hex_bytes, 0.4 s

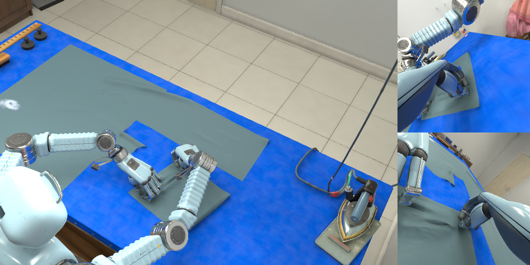R 9 1462 1186, 1 100 -2, -41 2 91, 9, tips 16 77 125, 25 102 127, 6 104 127, -11 105 123, -28 107 106. L -124 1462 1050, 2 100 -1, -87 2 49, 10, tips 17 -77 125, 25 -103 127, 6 -104 127, -11 -105 123, -28 -108 107. Camera 1478, 4 73 68, 100 -5 0

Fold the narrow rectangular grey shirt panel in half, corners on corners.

7F983B7F97E87F07FEBAE8137E77DC80186680380183A7FE7FF8508007FF84D80280583E8007F180A7FEB9A80D8277CD8017BA8068007BD8068007BC8007FC7BA802
